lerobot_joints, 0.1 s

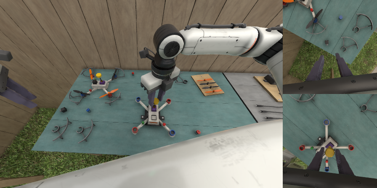R joints 93 40 -88 123 94 -93 64, 355 -133 147, 0 -1 -100, 33 -94 0, 41. L joints 93 67 -86 93 92 -96 -41, 468 402 162, 0 0 -100, -92 -39 0, 42. Torso joints 354. Base. Camera 142 -17 514, 58 -14 -80, -23 -97 0
{"right_j1.pos": 93.0, "right_j2.pos": 40.3, "right_j3.pos": -87.6, "right_j4.pos": 123.1, "right_j5.pos": 94.5, "right_j6.pos": -92.8, "right_j7.pos": 63.8, "right_grip.pos": 32, "left_j1.pos": 93.1, "left_j2.pos": 66.5, "left_j3.pos": -86.4, "left_j4.pos": 92.8, "left_j5.pos": 91.7, "left_j6.pos": -96.3, "left_j7.pos": -40.9, "left_grip.pos": 32, "t1.pos": 353.6, "forward.pos": 0.0, "left.pos": 0.0, "turn_left.pos": 0.0}

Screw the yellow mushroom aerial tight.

{"right_j1.pos": 92.1, "right_j2.pos": 40.2, "right_j3.pos": -86.9, "right_j4.pos": 123.2, "right_j5.pos": 93.8, "right_j6.pos": -93.3, "right_j7.pos": 36.5, "right_grip.pos": 32, "left_j1.pos": 92.9, "left_j2.pos": 66.6, "left_j3.pos": -86.5, "left_j4.pos": 92.8, "left_j5.pos": 91.6, "left_j6.pos": -96.1, "left_j7.pos": -40.9, "left_grip.pos": 32, "t1.pos": 354.9, "forward.pos": -0.1, "left.pos": 0.0, "turn_left.pos": 0.0}
